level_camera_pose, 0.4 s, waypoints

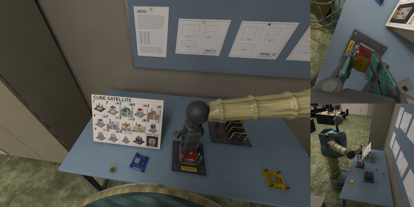R 154 583 329, 0 100 0, -6 0 100, 36. Base. Camera 744, 0 68 73, 100 0 0
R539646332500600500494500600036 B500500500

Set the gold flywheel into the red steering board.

R547647336500600500513500599000
